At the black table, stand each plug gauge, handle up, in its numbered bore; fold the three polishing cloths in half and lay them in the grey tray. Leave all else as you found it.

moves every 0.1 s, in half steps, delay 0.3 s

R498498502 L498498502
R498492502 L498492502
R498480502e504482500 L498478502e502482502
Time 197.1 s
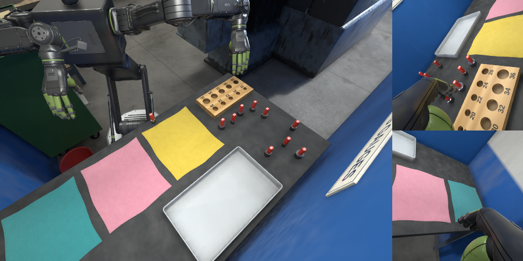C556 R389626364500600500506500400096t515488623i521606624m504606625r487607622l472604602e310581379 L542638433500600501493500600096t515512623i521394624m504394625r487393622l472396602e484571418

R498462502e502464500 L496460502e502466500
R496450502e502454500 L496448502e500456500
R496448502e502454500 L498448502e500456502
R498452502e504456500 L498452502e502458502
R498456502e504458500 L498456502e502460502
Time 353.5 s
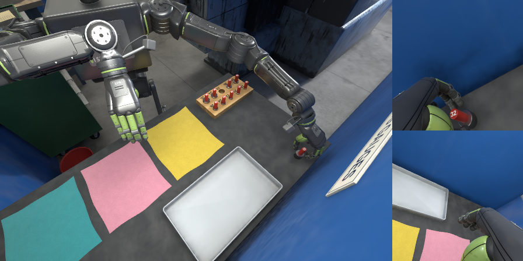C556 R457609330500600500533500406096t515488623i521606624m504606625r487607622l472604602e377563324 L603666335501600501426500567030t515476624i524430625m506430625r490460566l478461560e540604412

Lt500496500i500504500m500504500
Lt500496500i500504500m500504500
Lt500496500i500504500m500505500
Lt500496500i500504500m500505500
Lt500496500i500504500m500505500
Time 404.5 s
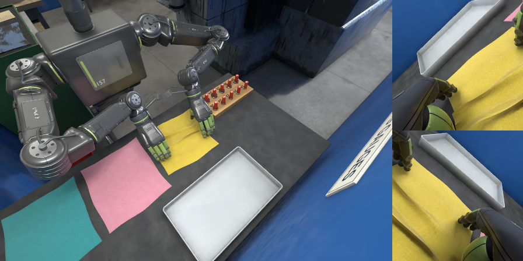C556 R461673344501600498565498424096t516488623i521605624m504606625r488607622l471604602e406608300 L502673371501600499449502586096t515512623i521394624m504394626r487393622l472397603e523623461

L498498500
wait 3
R498496502 L498500500
L498504500
R498498502 L498506500
R498502500 L496506500
R498506500 L496506500
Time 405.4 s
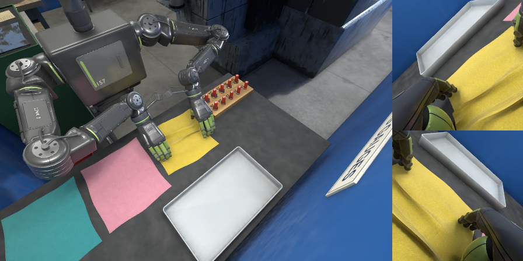C556 R461673345501600498564498424096t516488623i521605624m504606625r488607622l471604602e406608300 L502673371501600499450502586096t515512623i521394624m504394626r487393622l472397603e523623462

R498506500 L496508502
R498506500
R498508500
L498506502t501500500
R496506500
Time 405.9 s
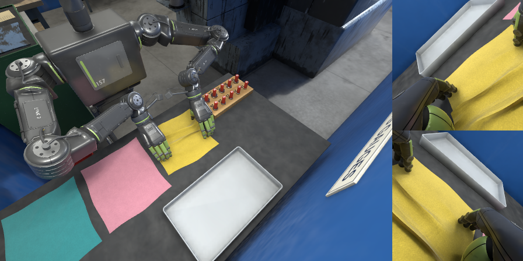C556 R461674345501600498564498424096t515488623i521605624m504606625r488607622l471604602e406608301 L502674371501600498450502586096t514512623i521394624m503394626r487393622l472397603e523623462

Lm501499499
Lt501500500
Rt500501500 Lm501499500
Rm500501501
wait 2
Rt500512502i500492501m500495500r500495500l501497502 Lt500492501i500510501m500505500r500505500l500504502
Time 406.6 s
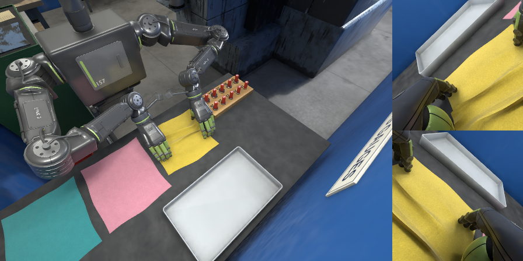C556 R461674345501600498564498424096t515487623i521605624m504606625r488607622l471604602e407608301 L502675371501600499450502586096t515512623i521394624m504394625r487393622l472397603e523623462

R498504498502500500500
Ri500493501r500496500 Li500508501r500505500l500505502
R496506498t500504501i500495500m500494500r500496500l500497501 Lt500493502i500507500m500507501r500504500l500505502
R496506500i500495500m500494501r500496500l500497501 Li500507500r500505500l500505502
Rm500494501r500496500l500499501 Lt500497502m500507501r500505500l500506502
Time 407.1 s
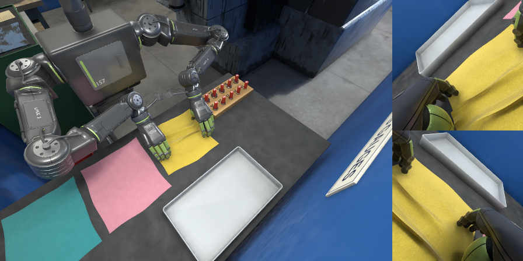C556 R461674345502600498564498424094t515493623i521598625m504605625r488603622l472601604e407608301 L502675371501600499450502586096t515510622i521403625m504394624r487398622l472403606e523623462

Ri500495500m500494501r500496500l500497502 Lt500498501i500507500m500506500r500505500l499505501
Ri500495500r500496500l500487504 L498508500t501500500i500507500m500506500r500505500l499503500
Ri500495500r500496500l500499501 Li500507500r500505500l499500499
Ri501495500r500496500l500498501 L496506502i500507501m500506501r500505500l499497498
Ri501495500r500496500l500492501 Lm500506501r500505500
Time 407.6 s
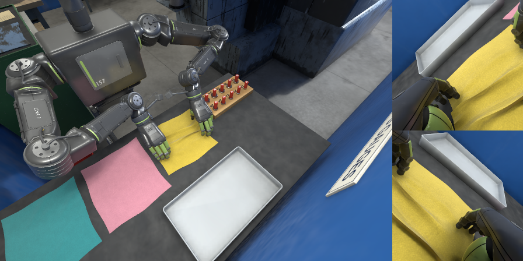C556 R461674345502600498564498424089t515493624i521591625m504603625r488597622l472597606e406608301 L502675371501600498450502586092t515512623i521411625m504399625r488405622l473416611e523623462

Ri500495500m500494500r499495500l501495502 Lr500505500l499496498
R494504502i500494500m500499500r499495500l500496501 Li500504500m500505500r500505500l499492498
Rr500495500l500496500 Lm500505500r500505500
R496506502i500494500r500495500l500496500 Lm500505500r500505500
Rr500495500l500497499 Li500499500m500505500r500505500
